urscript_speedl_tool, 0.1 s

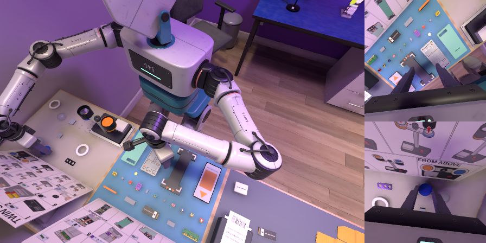R -634 807 302, 0 100 0, -89 0 45, 44. L -69 679 226, 0 100 0, -52 0 85, 72. Base. Camera 826, 1 87 49, 100 -2 0

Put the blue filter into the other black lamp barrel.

speedl(in_tool([-0.024, -0.018, -0.125, 0.00, 0.00, 0.00]), a=5) # right
rq_move(176) # right
speedl(in_tool([0.000, 0.000, 0.000, 0.00, 0.00, 0.00]), a=5) # left
rq_move(112) # left
set_base([0.000, 0.000, 0.00])
